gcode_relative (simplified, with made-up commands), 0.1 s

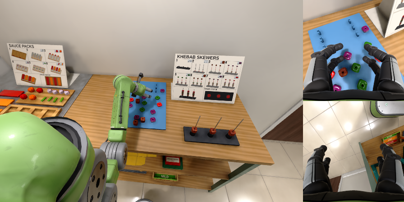R 369 -438 759, 0 0 -100, 0 100 0, 126, tips 18 -74 147, 18 74 147, -18 74 147, -18 -74 147. L 636 372 945, 70 -5 -71, -7 -100 1, 51, tips 18 33 146, 18 -33 146, -18 -33 146, -18 34 147. Base. Head 29 46. Camera 104 39 1505, 61 33 -72, 48 -88 0

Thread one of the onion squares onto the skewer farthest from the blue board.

T2 G91 G1 X5.2 Y5.7 Z-8.9 A0.0 B0.0 C0.0 S50.9
